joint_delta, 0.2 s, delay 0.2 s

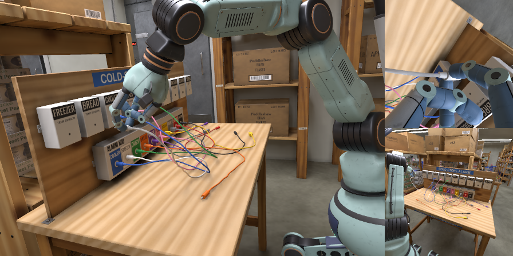R joints -53 20 66 -40 66 60, 506 402 242, 58 1 -82, 81 1 58, 17, tips 0 27 100, 11 3 142, -11 2 143. Torso joints 81. Base. Camera 166 853 371, 37 -89 -26, -93 -36 -8

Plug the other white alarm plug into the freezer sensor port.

R501499500501499498485i485497492m515498492 B546485500
